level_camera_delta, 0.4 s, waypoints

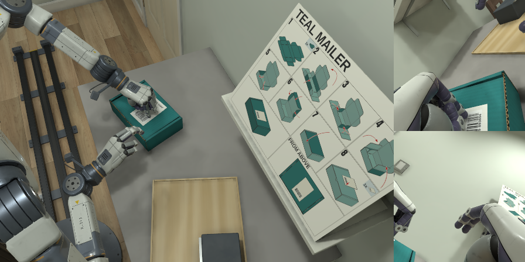R -195 941 590, 66 46 59, 34 -89 31, 62, tips 15 8 124, 24 85 126, 6 86 126, -10 41 66, -21 39 59. L -173 1016 747, 30 94 -15, -85 33 40, 0, tips 21 -44 80, 17 -47 124, 6 -43 74, -10 -40 66, -22 -39 60. Base. Camera 1096, 0 83 55, 100 0 0

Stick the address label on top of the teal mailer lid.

R501500501500500500501t500500500i500500500m500500500r500500500l500500500 L533501535501500500500t500500500i498491502m500500500r500500500l500501500 B500500500
